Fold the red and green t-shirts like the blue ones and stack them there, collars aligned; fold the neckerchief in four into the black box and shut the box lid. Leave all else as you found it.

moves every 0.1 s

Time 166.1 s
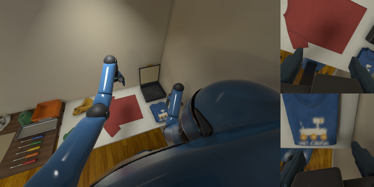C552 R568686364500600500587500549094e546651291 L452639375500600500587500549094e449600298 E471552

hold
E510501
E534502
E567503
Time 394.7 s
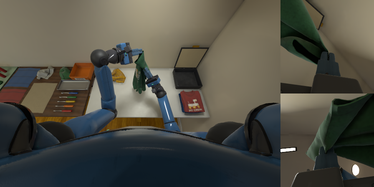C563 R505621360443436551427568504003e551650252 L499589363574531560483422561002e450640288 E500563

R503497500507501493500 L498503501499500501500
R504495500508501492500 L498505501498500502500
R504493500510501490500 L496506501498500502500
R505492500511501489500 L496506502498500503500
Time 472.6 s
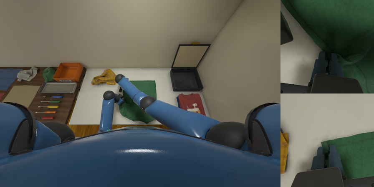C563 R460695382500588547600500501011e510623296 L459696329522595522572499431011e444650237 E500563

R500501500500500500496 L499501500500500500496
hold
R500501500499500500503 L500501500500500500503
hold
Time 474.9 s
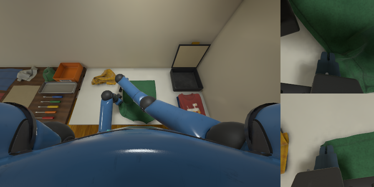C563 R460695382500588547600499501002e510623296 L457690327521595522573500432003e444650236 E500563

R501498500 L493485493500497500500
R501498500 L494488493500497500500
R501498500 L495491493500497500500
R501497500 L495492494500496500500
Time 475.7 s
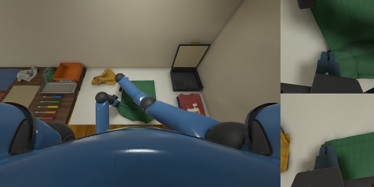C563 R460693382500588547600500501002e511624295 L452682321519595525581500441003e445649230 E500563

R501498500 L496496495500495500500
L498497496500496500500
L499498498
L499499499
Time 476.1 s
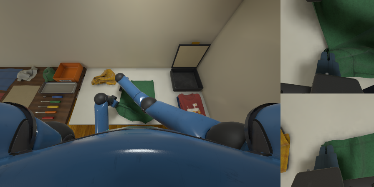C563 R460693382500588547600500501002e511624295 L451680320517595526584500445003e446648228 E500563

hold
hold
hold
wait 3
R501497500500500501500 L502498500500498500500
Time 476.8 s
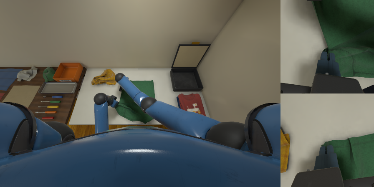C563 R460693382500588547600500501002e511624295 L451680320517595526584500446003e446648228 E500563

R502495500500500502500 L505496500501497500500
R503493500500500503500 L508493499501496500500
R504491500501500503500 L510491499501494499500
R505490500500500503500 L511492500502493499500
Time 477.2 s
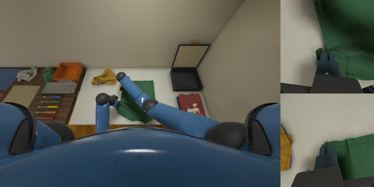C563 R462689382496588547600504501002e514627293 L454677319516594529588500452003e444648227 E500563

R506492500500500504500 L511493500502493499500
R506493501500500505500 L511493500501493498500
R508495500500500505500 L511494500501493497500
R510495500500500506500 L512495500502493497500
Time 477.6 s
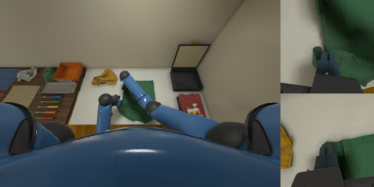C563 R465686382490588547599511501002e518631291 L460674320515593533592498462003e443648226 E500563

R511496500500500506500 L513496499502493497500
R512497500500500506500 L513497499501492497500
R511499500500500507500 L512497500501492497500
R511500501500500507500 L512498501500492497500
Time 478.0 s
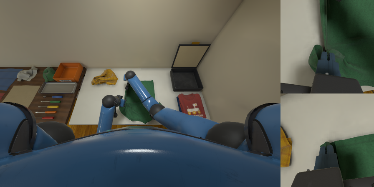C563 R470685382481586547598521501002e524635288 L465673320515592536596495473003e440648225 E500563

R511502500500500506500 L512499500500492498500
R512504500500500506500 L512499500500492498500
R511505500500500507500 L511499500499492498500
R511506500500500506500 L511500500499493498500
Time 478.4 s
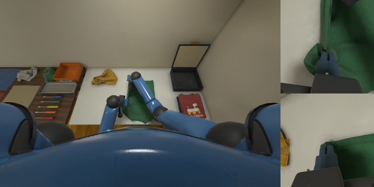C563 R475687382473584546595530501002e530638285 L470673320513592537599492485003e438648227 E500563

R509507501501500506500 L511500500499494499500
R508507501500500505500 L510500501499494500500
R507506500500500504500 L509501501499494500500
R506506500500501504500 L509502500500494499500
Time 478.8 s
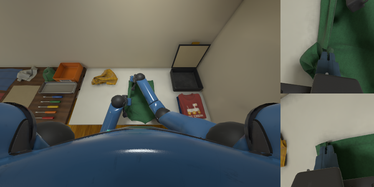C563 R479690382467582547593537500002e533640283 L475673320510592537599491495003e438649230 E500563

R505507500500500504500 L509502500500495500500
R504505499 L507502500500496500500
R503503500500500502500 L504501500499497500500
L502500500
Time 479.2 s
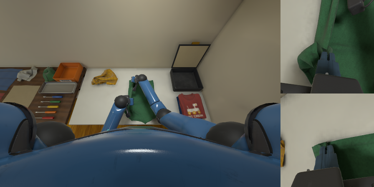C563 R480692382464581547591541500002e535641283 L477674320508592537600491500003e437649232 E500563

hold
R500500499
hold
hold
hold
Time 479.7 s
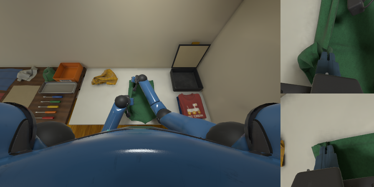C563 R480693382464581547591541500002e535641282 L477674320508593537600491500003e437649233 E500563

R498499500500500500510
R496498500500500500515
R495498500
R495498500
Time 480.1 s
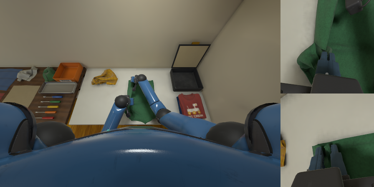C563 R479692382464581546591541500017e535641283 L477674320508593537600491500003e437649233 E500563

hold
R500499500
R503499500 L500500500
R506499500
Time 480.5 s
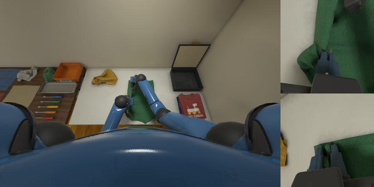C563 R479692382464581546591541500017e535641283 L477674320508593537600491500003e437649233 E500563

R510498500
R514497500
R516497500
R518496499500500500505
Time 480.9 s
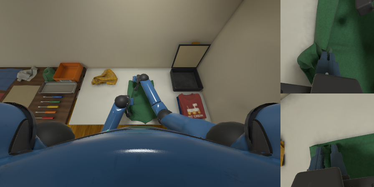C563 R484691382464581547591541500017e537642281 L477674320508593537600491500003e437649233 E500563

R521493498500499499500
R524490496500498498509
R527486493500497497500 L501500500501498500500
R530483491500496497513 L503500500501497501500
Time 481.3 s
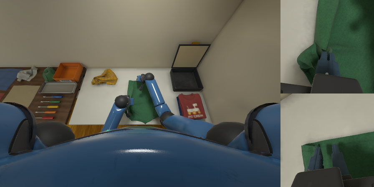C563 R495686380465582546592538503027e541644278 L477674320508592538600491501003e437649232 E500563

R533484488500495496500 L506501499501496502500
R534485487500495496500 L509501500501495503500
R536487484500495497500 L510501500500493503500
R538490481500495497500 L511502500500493503500
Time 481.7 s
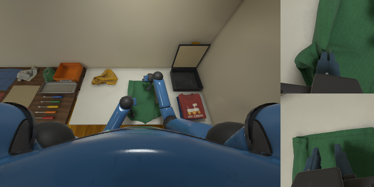C563 R510679374465583543594534510030e547646272 L481675320501592539599495509003e438649236 E500563

R540491476500494496500 L511502500501493504500
R540491473500494496500 L510502500501493504500
R534493476500495497500 L508502499501495503500
R526496480499496498503 L505501499501497502500
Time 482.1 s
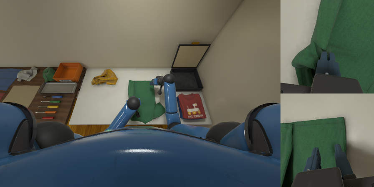C563 R527676364466585541594529518030e551649263 L485676320492591540598500518003e440650241 E500563

R522497482499497498500 L504502500500497502500
R523496482500497498500 L504502500500496502500
R529496476500495498500 L506504500500496504500
R534496470500494497500 L509506500500495505500
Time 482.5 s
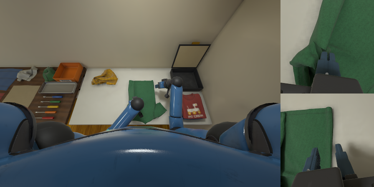C563 R538674354466586539593526524033e553650256 L487677320486591540597505523003e442650243 E500563

R533497469500494497500 L510506500500494506500
R529498471499494497500 L509506500500494506500
R524499473499493497500 L507507501500495505500
R521500474499492497500 L507508501500495505500
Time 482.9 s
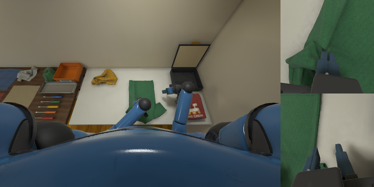C563 R551673342466587535592522533033e553650249 L491680320475589538594513532003e447650248 E500563

R519501474499492498500 L506509500499495506500
R518502474500492498500 L506510499499496506500
R517502474500492497500 L506512499498496506500
R515501476499492498500 L506512500497496507500
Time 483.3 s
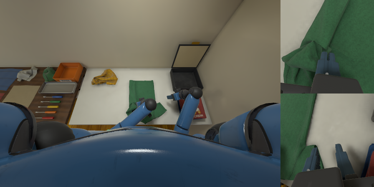C563 R559673330465588531588519544033e551650243 L494685320464587535590522538003e453650252 E500563

R513502479499493498500 L505512500497496506500
R511502483500494498500 L505512500497496505500
R507501487499495499500 L504509500498498504500
R504501492499497499500 L502505500498499503500
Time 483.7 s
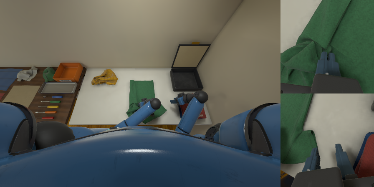C563 R564674322464589527583518552033e549650241 L496690320455585529586531541003e458649256 E500563

R502500496 L501502500499499501500
hold
hold
hold
L498499499500500500510
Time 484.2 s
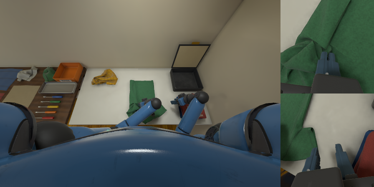C563 R565674321464590526583518553033e549650241 L496691320454584528585532542003e459648257 E500563

L496498498500500500515
L495498497
L496499498
L498499499
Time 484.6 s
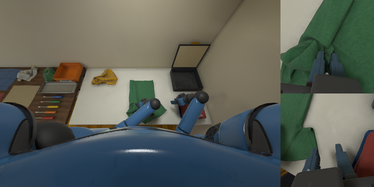C563 R565674321464590526583518553033e549650241 L495690320454584528585532542018e458649256 E500563

hold
L503499501
L506498502
L510497504
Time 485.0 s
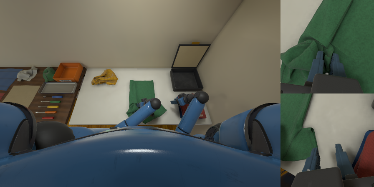C563 R565674321464590526583518553033e549650241 L496690320454584528585532542018e459649256 E500563

L512497505
L511497506
L508495506500501500504
L503491504500503497500
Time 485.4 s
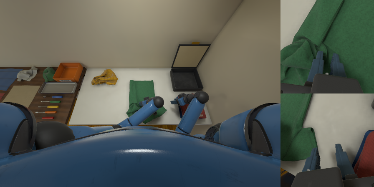C563 R565674321464590526583518553033e549650241 L500688322454584528585533541018e463647259 E500563

L499487504500505494506
L497487503500506493500
L497488502500507492506
L497489502500507492500
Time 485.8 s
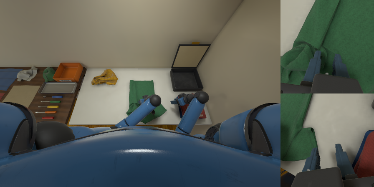C563 R565674321464590526583518553033e549650241 L500683324466589532591523533026e458648257 E500563

L497489502500507493504
L495487502500510491500
L493486502500512490500
L489489500499512491500
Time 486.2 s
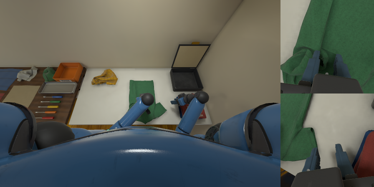C563 R565674321464590526583518553033e549650241 L497677325483592535598510519030e452650253 E500563

L485493499499511493500
L480495499498511494500
L476495499497512495503
L474496499497512495500
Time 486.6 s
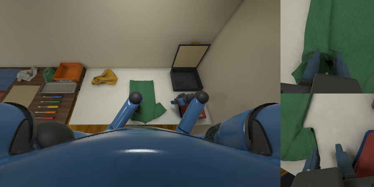C563 R565674321464590526583518553033e549650241 L489674324499594534600500501030e445650246 E500563

L473496498496511496500
L474497498496509497500
L477498499497508497504
L483498499498506498500
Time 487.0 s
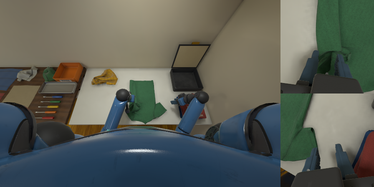C563 R565674321464590526583518553033e549650241 L478673324510596528599494486034e442650241 E500563

L489499499499503499500
L495500500499501500500
hold
hold
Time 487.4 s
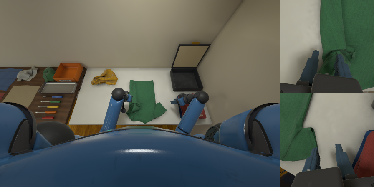C563 R565674321464590526583518553033e549650241 L475673323512596526598493483034e442650240 E500563

hold
L500501499499500499500
L502502498499499497500
L503504497498498494500
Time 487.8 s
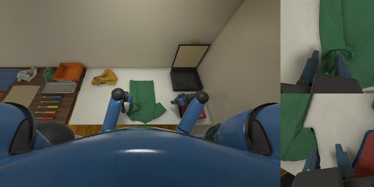C563 R565674321464590526583518553033e549650241 L475673323515596525598489484034e442650240 E500563

L505506495497498492497
L506508494496498491500
L506509494496497489500
L506509494496497489500
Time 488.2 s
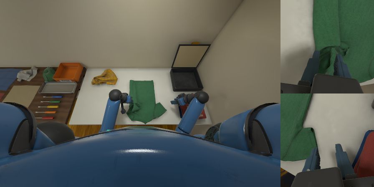C563 R565674321464590526583518553033e549650241 L478677320528594520596474489031e442650237 E500563

L507509493495497489500
L506508494496497490500
L505506495497498491500
L504505497497499494500
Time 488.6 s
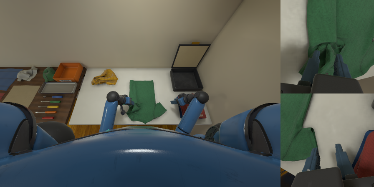C563 R565674321464590526583518553033e549650241 L480681318540590516591460494031e442649233 E500563

L503503498498499496500
L501501499
hold
hold
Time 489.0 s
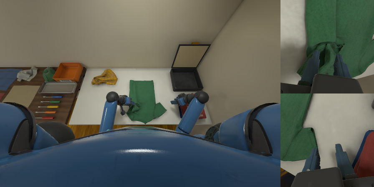C563 R565674321464590526583518553033e549650241 L481681318543589515590458496031e442649233 E500563

L502504498500500500497
L504508497
L505511497
L505512498
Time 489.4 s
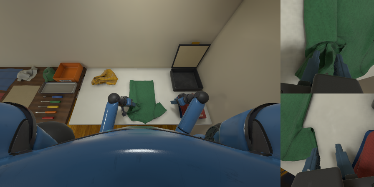C563 R565674321464590526583518553033e549650241 L483685317543589515590458496028e441649231 E500563

L504510498
L503508499
L502507500
L502506500
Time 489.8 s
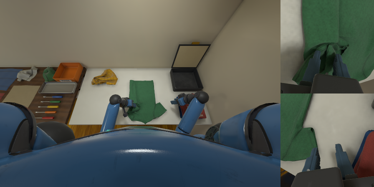C563 R565674321464590526583518553033e549650241 L484689316543589515590458496028e441649231 E500563

L502504500
L502503500500500500494
L502502500
L502501500500500500490
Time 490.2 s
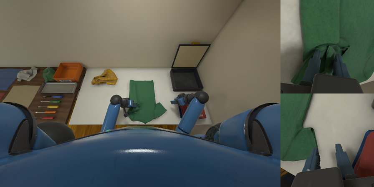C563 R565674321464590526583518553033e549650241 L485690316542589515590458496028e441649231 E500563

L503500500
L503500500500500500490
L502500500500500500495
L502500500500500500491
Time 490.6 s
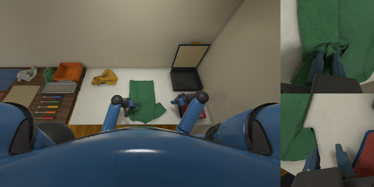C563 R565674321464590526583518553033e549650241 L486690316542589515591458496018e440649231 E500563

L503500500
L503500500500500500494
hold
L501500500
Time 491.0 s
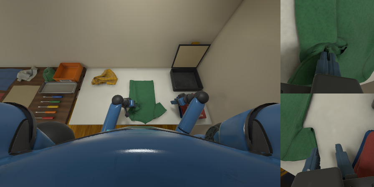C563 R565674321464590526583518553033e549650241 L487690316542589515591458496004e440649231 E500563

L501500500500500500495
hold
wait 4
L500499500
L501496499500501501500
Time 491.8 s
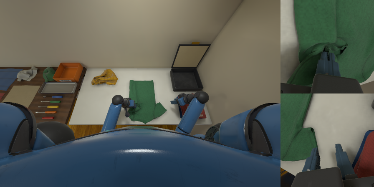C563 R565674321464590526583518553033e549650241 L487690316542589515591458496002e440649232 E500563

L501493498501502503500
L501490497501502506500
L501488497500503507500
L501489498500503506500
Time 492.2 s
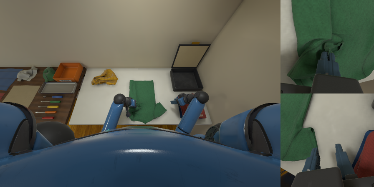C563 R565674321464590526583518553033e549650241 L488686315536592514593465492002e440649233 E500563

L500492498500502505500
L500496499
hold
hold
hold
